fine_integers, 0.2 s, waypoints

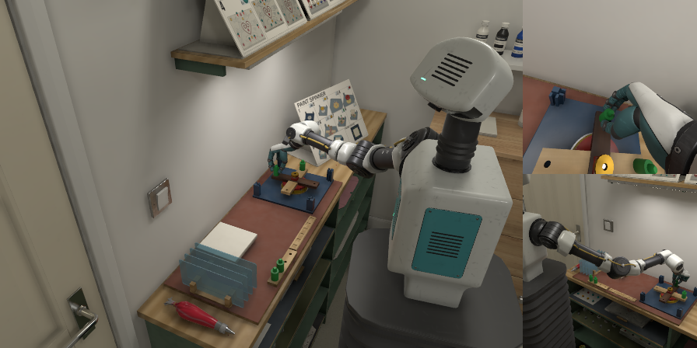R 500 -642 87, 8 17 -98, 91 -42 1, 18, tips 15 29 124, 24 62 126, 6 63 125, -10 43 56, -22 42 51. Base. Camera 139 734 970, 25 -81 -54, -96 -29 -1
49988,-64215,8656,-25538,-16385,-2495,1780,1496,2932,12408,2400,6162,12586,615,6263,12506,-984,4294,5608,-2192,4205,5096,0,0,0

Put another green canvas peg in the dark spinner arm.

49981,-64210,8615,-25535,-16384,-2492,2428,1496,2532,12408,2400,6562,12586,615,6663,12506,-1000,4278,5597,-2159,4206,5086,-4,11,0
